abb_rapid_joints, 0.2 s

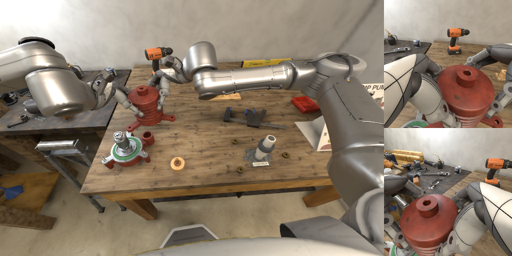R joints 78 50 -72 124 54 -47 97, 575 75 255, -20 57 -79, 94 34 1, 82, tips 10 -3 134, 23 98 136, 5 92 135, -11 90 131. L joints 71 73 -54 131 -124 68 -67, 552 129 254, 21 -56 -80, -94 -33 -1, 83, tips 10 1 135, 22 -103 137, 5 -95 135, -11 -100 131. Torso joints 783. Base. Camera 136 -9 578, 65 -9 -76, -14 -99 0
T_ROB_R: MoveAbsJ [78.4,49.6,-71.8,124.1,54.4,-46.7,96.7], vmax, fine, tool0;
T_ROB_R: g_MoveTo 81.8;
T_ROB_R: Set_thumb [9.9,-2.8,133.5];
T_ROB_R: Set_index [22.9,98.5,136.0];
T_ROB_R: Set_middle [5.5,92.0,135.1];
T_ROB_R: Set_ring [-11.5,90.1,131.0];
T_ROB_L: MoveAbsJ [70.6,73.1,-53.8,131.0,-123.6,67.8,-67.5], vmax, fine, tool0;
T_ROB_L: g_MoveTo 83.3;
T_ROB_L: Set_thumb [10.1,0.5,135.1];
T_ROB_L: Set_index [22.5,-102.6,137.4];
T_ROB_L: Set_middle [4.8,-95.3,135.1];
T_ROB_L: Set_ring [-11.4,-99.7,131.1];
Set_torso [783.2];
Set_base [0.0,0.0,0.0];

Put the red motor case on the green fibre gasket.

T_ROB_R: MoveAbsJ [78.5,43.4,-71.0,125.1,48.0,-53.0,105.7], vmax, fine, tool0;
T_ROB_R: g_MoveTo 66.8;
T_ROB_R: Set_thumb [12.9,57.1,122.5];
T_ROB_R: Set_index [22.3,59.2,130.3];
T_ROB_R: Set_middle [6.4,67.5,129.1];
T_ROB_R: Set_ring [-11.5,89.9,131.0];
T_ROB_L: MoveAbsJ [67.8,80.1,-52.4,131.8,-119.9,60.6,-72.2], vmax, fine, tool0;
T_ROB_L: g_MoveTo 68.5;
T_ROB_L: Set_thumb [16.1,-69.7,118.1];
T_ROB_L: Set_index [22.2,-66.6,137.5];
T_ROB_L: Set_middle [6.1,-76.5,132.1];
T_ROB_L: Set_ring [-11.4,-99.5,131.1];
Set_base [0.1,0.2,0.0];
